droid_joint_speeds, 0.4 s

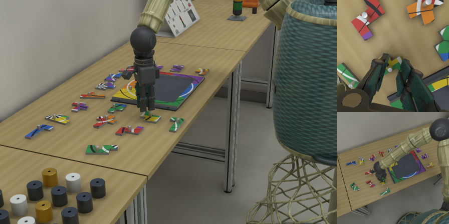R joints 138 16 34 117 -51 -44 39, 629 -50 57, 0 0 -100, 37 -93 0, 27. Torso joints 533. Base. Camera 484 1478 747, 4 -90 -43, -100 -4 -1

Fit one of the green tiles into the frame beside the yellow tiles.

[-0.01, -0.01, 0.00, 0.00, -0.01, 0.01, 0.01, 0.76, 0.001, 0.000, 0.000, 0.000]
